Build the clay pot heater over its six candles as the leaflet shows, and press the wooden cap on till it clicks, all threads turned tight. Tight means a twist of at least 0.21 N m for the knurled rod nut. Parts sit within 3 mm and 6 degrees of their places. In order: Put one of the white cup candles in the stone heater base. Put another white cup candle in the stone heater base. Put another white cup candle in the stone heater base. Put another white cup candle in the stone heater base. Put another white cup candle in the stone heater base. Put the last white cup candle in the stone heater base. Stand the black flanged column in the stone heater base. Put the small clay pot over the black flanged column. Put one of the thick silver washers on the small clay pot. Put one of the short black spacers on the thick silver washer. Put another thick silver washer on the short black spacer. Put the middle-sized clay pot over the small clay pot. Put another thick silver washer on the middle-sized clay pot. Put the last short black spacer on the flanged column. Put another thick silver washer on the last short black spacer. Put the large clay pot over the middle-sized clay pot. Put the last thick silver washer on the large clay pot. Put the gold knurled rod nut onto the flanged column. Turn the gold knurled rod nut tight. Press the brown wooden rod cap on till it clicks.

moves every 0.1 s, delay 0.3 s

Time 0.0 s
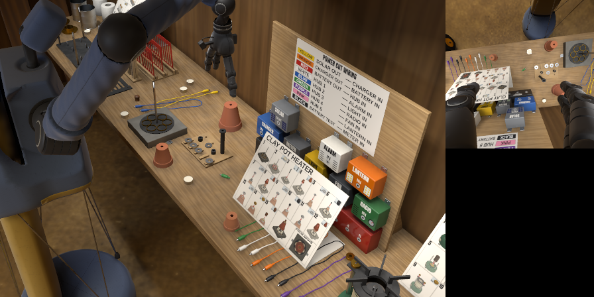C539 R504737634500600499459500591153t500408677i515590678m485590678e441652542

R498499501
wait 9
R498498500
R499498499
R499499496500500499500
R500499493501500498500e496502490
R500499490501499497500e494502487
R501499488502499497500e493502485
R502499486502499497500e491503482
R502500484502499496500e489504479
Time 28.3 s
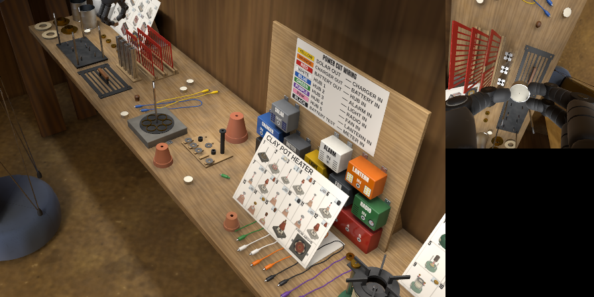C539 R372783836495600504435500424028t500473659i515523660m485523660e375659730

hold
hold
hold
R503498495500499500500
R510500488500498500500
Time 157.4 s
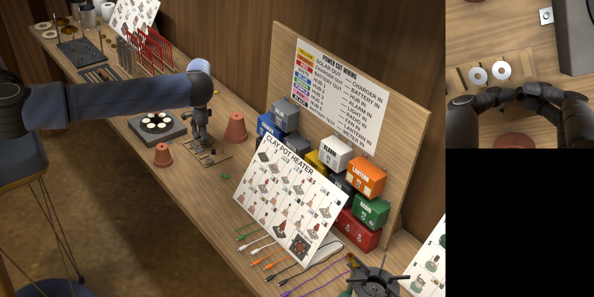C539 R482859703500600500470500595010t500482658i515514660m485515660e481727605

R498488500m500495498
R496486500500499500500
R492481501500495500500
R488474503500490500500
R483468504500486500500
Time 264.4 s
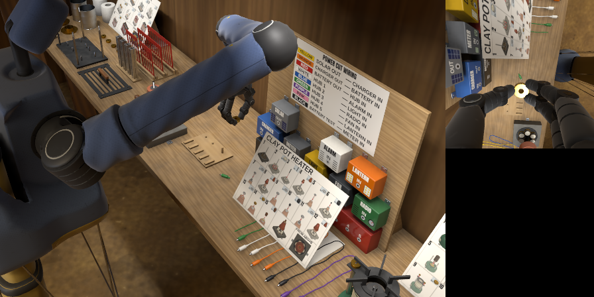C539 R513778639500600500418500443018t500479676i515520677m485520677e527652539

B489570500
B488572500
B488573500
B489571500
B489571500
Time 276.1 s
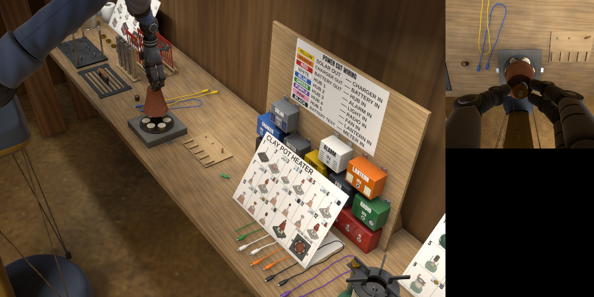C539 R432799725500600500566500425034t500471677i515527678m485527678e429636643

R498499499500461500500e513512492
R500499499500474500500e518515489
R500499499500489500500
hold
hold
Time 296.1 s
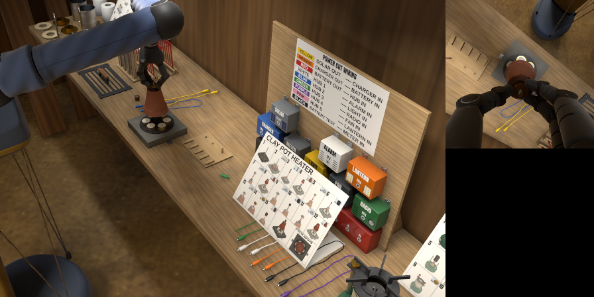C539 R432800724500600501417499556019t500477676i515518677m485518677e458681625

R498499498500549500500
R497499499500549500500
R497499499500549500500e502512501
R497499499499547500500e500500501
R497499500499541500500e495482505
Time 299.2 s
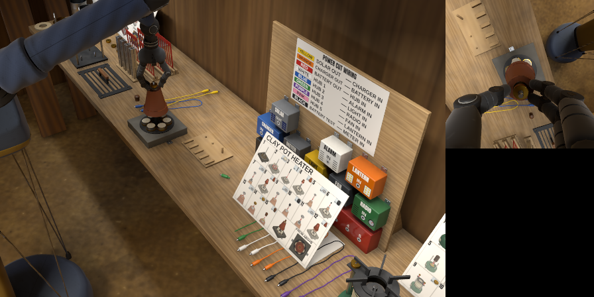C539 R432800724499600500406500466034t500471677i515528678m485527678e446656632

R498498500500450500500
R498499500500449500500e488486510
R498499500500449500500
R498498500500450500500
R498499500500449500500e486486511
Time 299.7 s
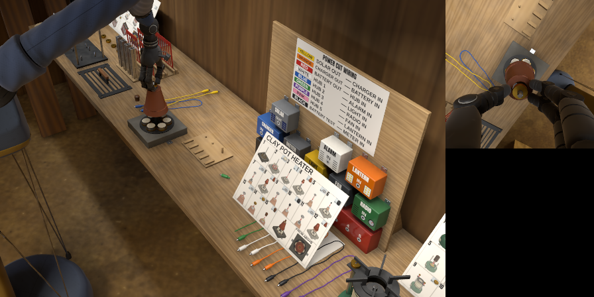C539 R432800724500600500473500404034t500471677i515528678m485527678e439647637

R498498501500449500500
R497498500500449500500
R498498499500449500500e485488511
R499499499500449500500
R498499500500452500500e492495508
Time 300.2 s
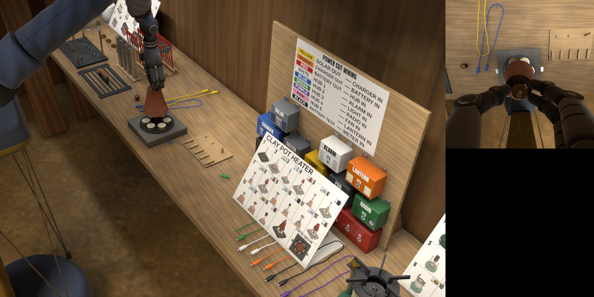C539 R431800724500600500563500422034t500471677i515528678m485527678e431638642

R498499500500459500500e508508496
R499499499500472500500e517515490
R499499499500486500500
hold
hold
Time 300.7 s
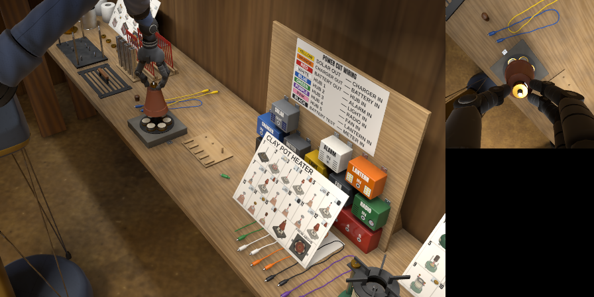C539 R431800724500600500600500496034t500471677i515528678m485527678e430637643

hold
hold
hold
hold
hold
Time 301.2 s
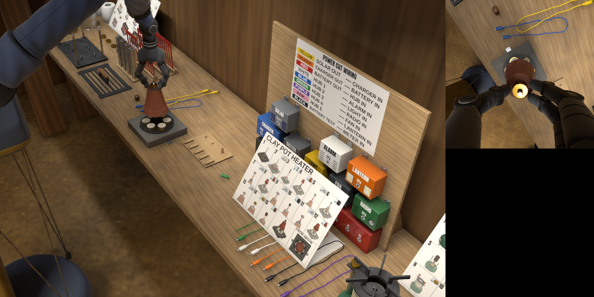C539 R431800724500600500600500503034t500471677i515528678m485527678e430637643

hold
hold
Rt500506500i500496500m500495500e507508498
R498498501500501500500e511512495
R499499500500502500500t500506500i500496500m500495500e511513495
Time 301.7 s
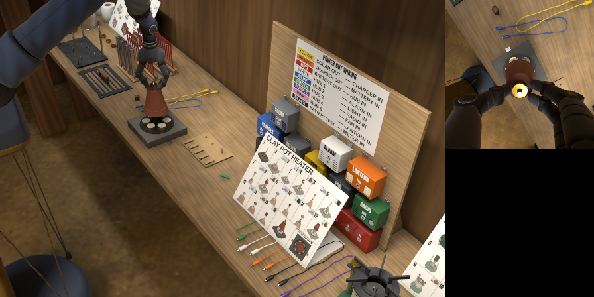C539 R431800724500600500600500503034t500471677i515528678m485527678e430637643

R499500500500503500500t500502500i500496500m500495500e510512496
R498499500500503500500t500500499i500496500m500495500e510512496
R498499500500504500500t500500499i500496500m500495500e512514495
R498499501500511500500i500496500m500495500e520524490
R499499501500520499500t500503499i500499499m500498499e525533486
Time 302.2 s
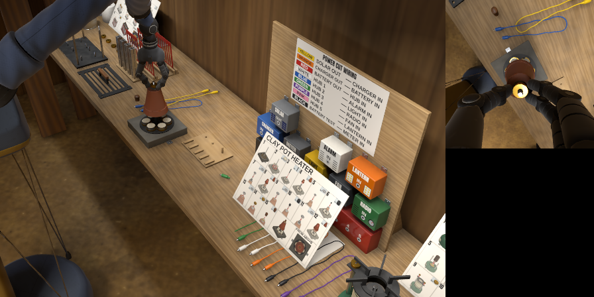C539 R431800724500600500600500500023t500476677i515522678m485521678e435642639

R499499501500533499500t500507498i500497499m500495498
R498499501500545500500t500512497i500494498m500492497
R498499501500550500500t500513496m500492497
R499499501500550500500i500493498
R499499501500549500500m500491497
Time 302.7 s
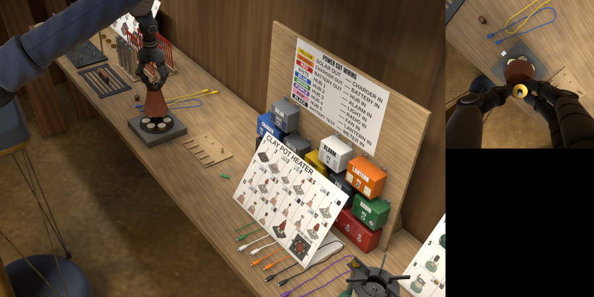C539 R431800724500600500592500462021t500476676i515520677m485518678e444654633

R500499500500550500500e509517497
R500499500500550500500
R499499500500549500500
R500499500500549500500e507517497
R500499500500549499500
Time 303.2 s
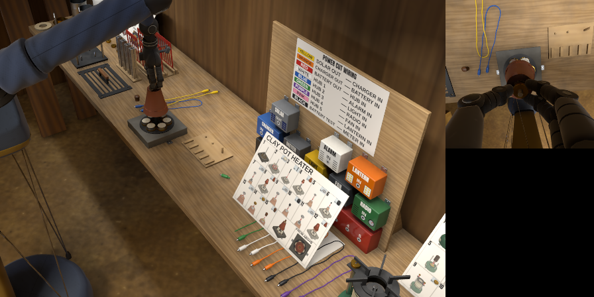C539 R431800725500600500525500403019t500477676i515519677m485518678e450663630

R499499500500548499500
R499499499500547500500e506516499
R500499499500544500500e504509499
R499499499500545500500e502505500
R499499499500548500500
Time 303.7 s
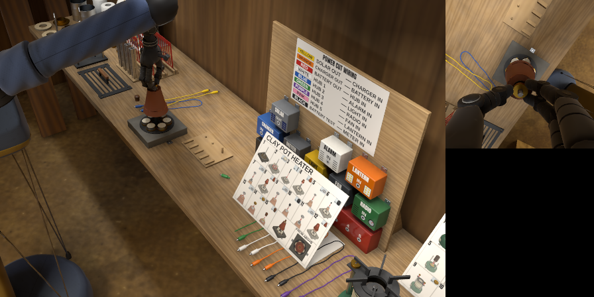C539 R432800725500600501438500421019t500477676i515519678m485517678e454671627

R499499499500548500500
R499499498500549500500e505515498
R498499498500549500500
R498499498500549500500
R497499499500549500500e504514499
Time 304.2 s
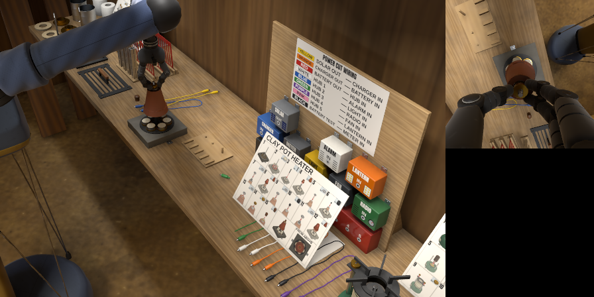C539 R432800725500600501400500497019t500477676i515519678m485518678e456676626

R497499499499548500500
R497499499499548500500
R497499499500549500500e504515498
R497499499500549500500
R496499500500549500500e503512499
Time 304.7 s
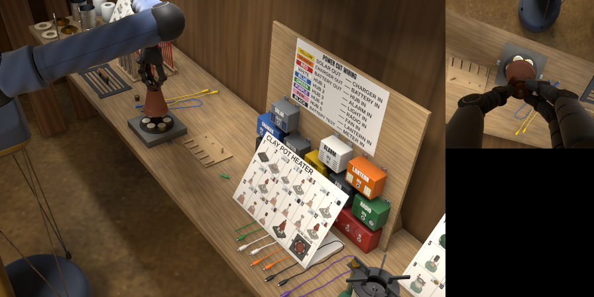C539 R432800724500600500437500577019t500478676i515520678m485518678e458683625

R496499500500549500500e502511500
R496499500500546500500e499499502
R497499501500540500500e495482504
R497499501500529500500e493477506
R497498501500514500500
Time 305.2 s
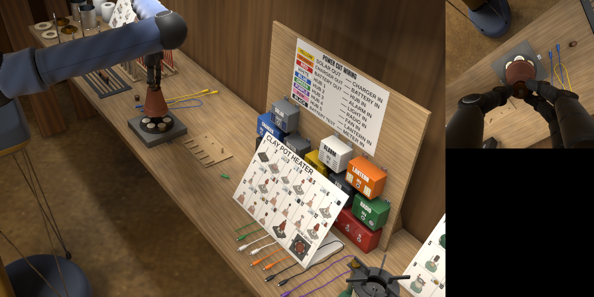C539 R432800724500600500522500597019t500478676i515520678m485518678e459687624

R498498500
R498499500
hold
R498499500500499500500t500505498i500496498m500495498e499498501
R498499500500498500500t500501500i500499500m500499500e497493503
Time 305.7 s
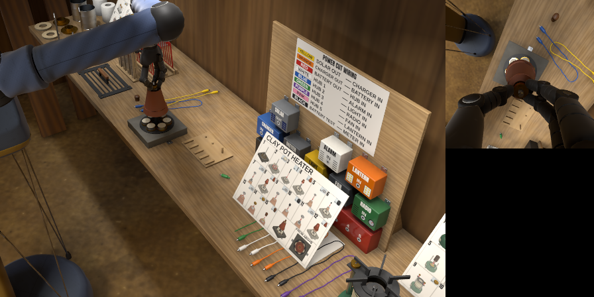C539 R432800724500600500555500584019t500478676i515520678m485518678e457681625

R497498500500494500500t500498500i500501500m500502500e497493503
R498498500500488500500t500497500i500503500m500503500
R498499500500478500500t500496500i500504500m500503500
R499499501500465500500t500495500i500506500m500508500e497492503
R499499501500456500500m500508499
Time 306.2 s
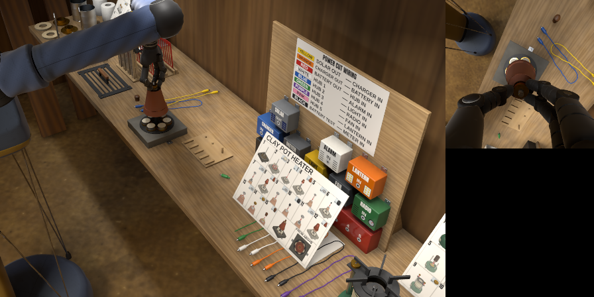C539 R431800724500600500549500587022t500477676i515522678m485520679e456677625

R499498501500453500500i500503500m500506499e495488504
R499498500500452500500m500502500
R499499500500452499500m500499500e494488504
R499499500500452500500
R499498500500452500500e493486505
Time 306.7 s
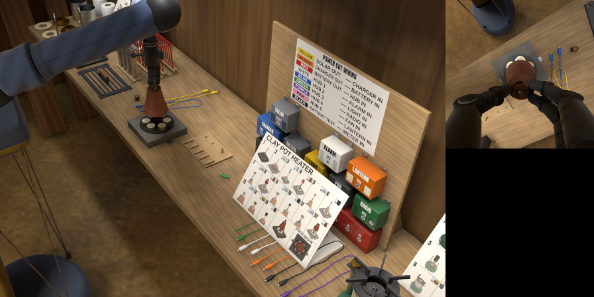C539 R432800724500600500480500598035t500471676i515528678m485529678e454671627

R499498501500451500500
R499498502500451499500
R499499501500451500500e493488506
R498498500500451500500
R498499500500450500500
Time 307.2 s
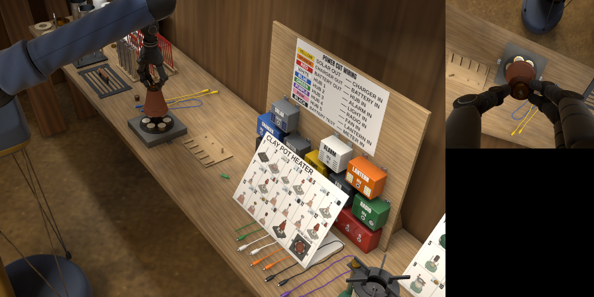C539 R432800724500600500410500544034t500471676i515528678m485528678e450663630

R498499500500449499500e490486508
R498498501500449500500
R498498501500450500500e489485509
R498499501500450500500
R498499501500449500500
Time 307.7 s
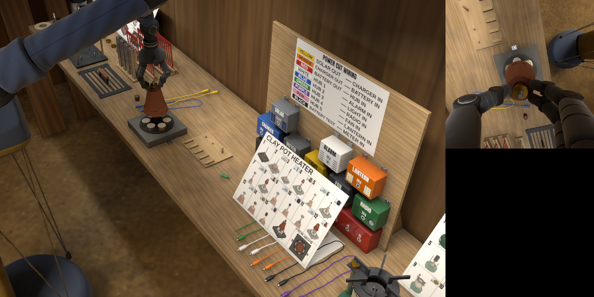C539 R432800724500600500412500453034t500471676i515528678m485528678e445655633

R498498500500449500500e488486509
R498498500500449500500
R498498500500449500500
R498499500500450500500e486487511
R498498500500449500500
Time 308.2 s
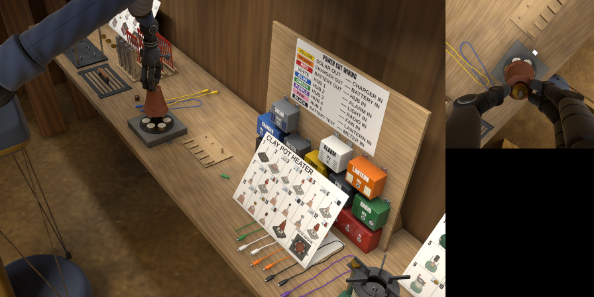C539 R432800724500600500487500401034t500471676i515528678m485528678e438645638

R498498500500449500500
R498499500500449500500e485487512
R498499500500449500500
R498498500500451500500
R498498500500457500500e504504498
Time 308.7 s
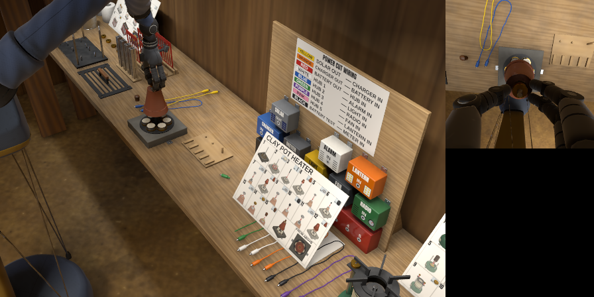C539 R431800724500600500573500432034t500471676i515528678m485528678e429637644

R498499499500467500500e518516489
R500500499500482500500
R499499500500494500500
hold
hold
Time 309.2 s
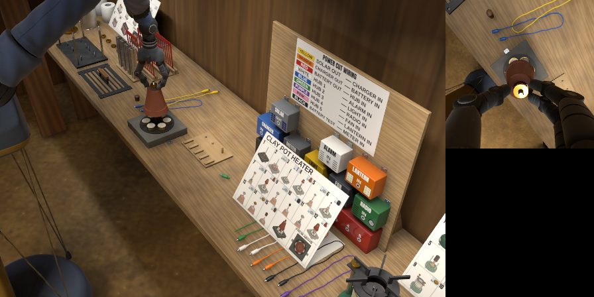C539 R431800724500600500600500501034t500471676i515528678m485528678e429637643

hold
hold
R500499499
hold
R499499500
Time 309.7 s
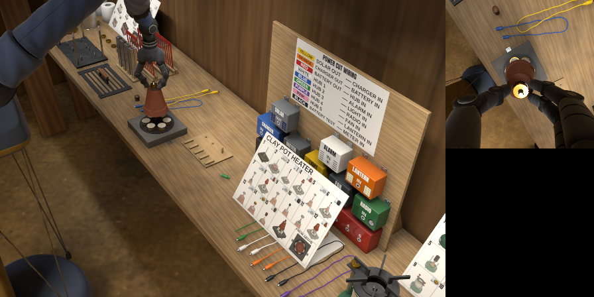C539 R431800724500600500600500503034t500471676i515528678m485528678e429637643

hold
hold
Rt500504500i500495500m500495500e508508497
R498499500500501500500e512512494
R499499500500502500500t500504500i500495500e512513494
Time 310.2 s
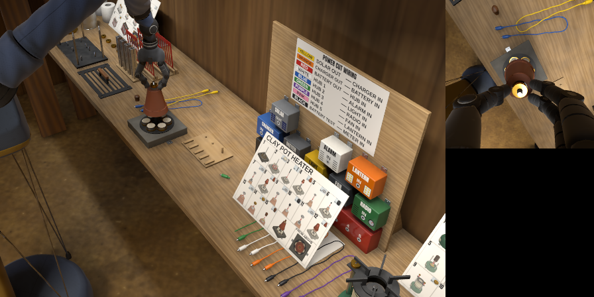C539 R431800724500600500600500503034t500471676i515528678m485528678e429637643

R499500500500503500500t500504500i500495500m500495500e511512495
Rt500499500i500495500e511512495
R498499501500504500500t500499500i500495500m500495500e512514494
R498499501500511500500i500499500m500495500e519523490
R498499501500520500500m500495500e525531486
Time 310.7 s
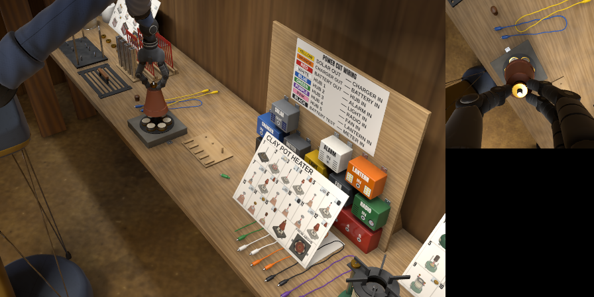C539 R432800724500600500600500500024t500475677i515521678m485521678e435642639

R498499500500534500500i500499500m500499500
R498499500500545500500t500509497i500492497m500494497
R498499501500549499500t500518494i500486495m500488495
R498499502500549499500t500524490i500482493m500484493
R499498502500549500500
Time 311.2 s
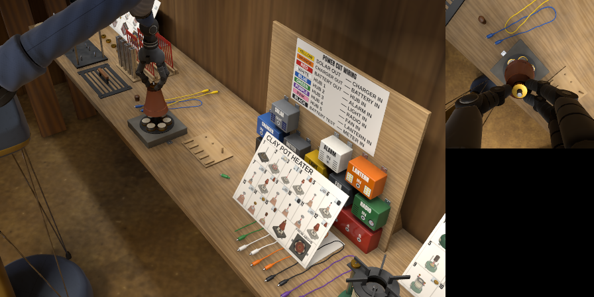C539 R432801724499600500592501461023t500474677i515520678m485517678e444654633

R500498501500549500500t500522491i500482493m500485494e509518496
R500498501500549500500
R500498501500549500500
R501498500500549500500e508516496
R501498500500549499500
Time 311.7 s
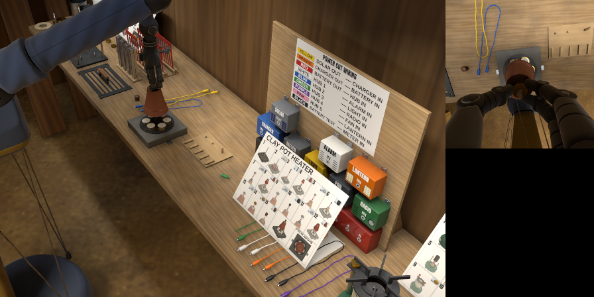C539 R431801724500600500525500403017t500477676i515518678m485515677e450663630

R501498500500550499500
R501498499500550500500e507516495
R501498499500548500500e504510497
R501498498500546499500e502505499
R500498498500544499500
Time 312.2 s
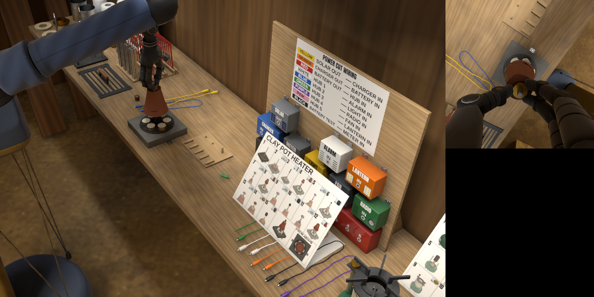C539 R432801725500600500438500421017t500477676i515518678m485515677e454671628

R500498498500545500500e504511498
R500498498500547500500
R500498497500548500500
R499498497500549500500e505514497
R499498497499550499500
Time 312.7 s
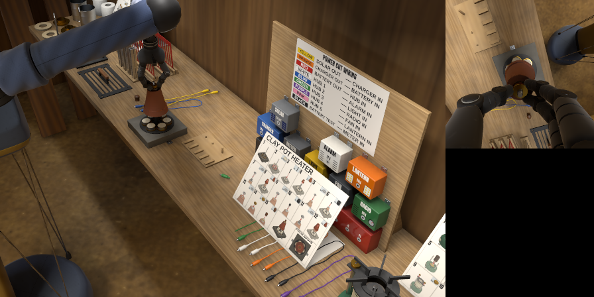C539 R432801725499600500400499496017t500477676i515518678m485516677e456676626

R498498497499550499500
R498498498500549500500e503511498
R498498498500547500500e496488502
R497498498500542500500e491475506
R497498498499535500500
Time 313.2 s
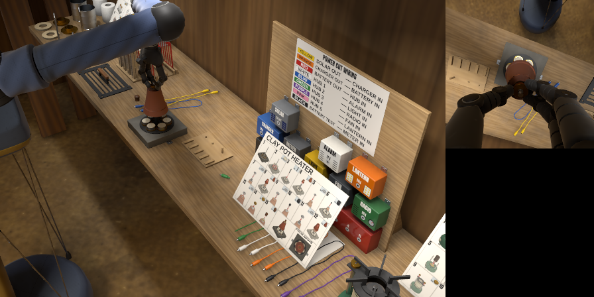C539 R432801724500600500436500577017t500478676i515518678m485517678e458683624

R497498499499527500500e500501502
R498498499500517500500i500481492m500481492
hold
hold
R500498499499511499500
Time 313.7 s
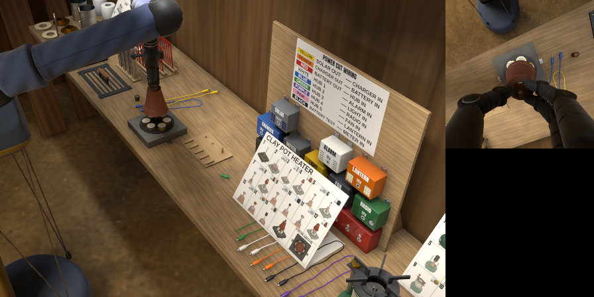C539 R431801724500600500495500600017t500478676i515517678m485519678e456677625

R500499499499523499500
R500499499500530500500t500519492i500484493m500478491e502506499
R501498499500532500500e497492502
R501498499500528500500e497491501
R500498499500523500500
